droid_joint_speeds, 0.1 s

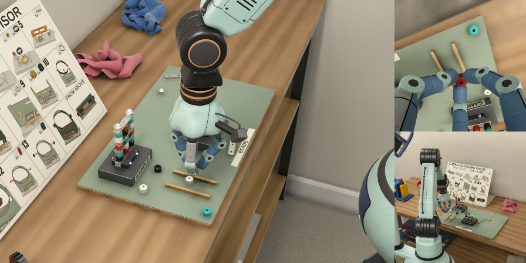R joints -25 19 117 -5 37 -10, 375 177 91, 0 0 -100, 78 62 0, 9, tips 0 -11 146, 11 7 146, -12 6 146. Torso joints 289. Base. Camera 112 955 815, 25 -74 -62, -94 -35 4

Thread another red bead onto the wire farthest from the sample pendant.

[0.46, -0.32, 0.02, 0.17, 0.26, -1.65, 1.00, 0.000, 0.000, 0.000, 0.000, 0.000, 0.000, 0.000, 0.000, 0.000, 0.000, 0.000, 0.000, 0.00]
